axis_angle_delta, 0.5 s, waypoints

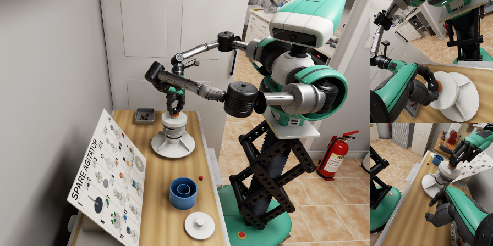R 451 -191 138, -21 4 -98, 17 99 1, 8, tips 15 30 124, 15 63 125, 6 43 74, -10 40 66, -22 39 60. L 511 21 210, 1 1 -100, 72 69 1, 29, tips 16 -25 124, 24 -69 125, 7 -69 125, -10 -43 56, -22 -42 52. Base. Camera 571 923 751, -10 -83 -56, -99 8 6

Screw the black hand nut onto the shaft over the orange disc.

right position: -0.1 0.0 0.1; rotation: -0.15 0.30 -0.94 0.9; gripper: 0.9; thumb: 0.0 0.0 0.0; index: -0.1 0.0 0.0; middle: 0.0 0.0 0.0; ring: 0.0 0.0 0.0; little: 0.0 0.0 0.0
left position: 0.0 0.2 0.2; rotation: -0.01 -0.01 1.00 63.0; gripper: 3.3; thumb: 0.0 0.2 0.0; index: 0.0 -0.2 0.0; middle: 0.0 -0.2 0.0; ring: 0.0 0.2 0.4; little: 0.0 0.0 0.0
base: 0.0 0.0 0.0
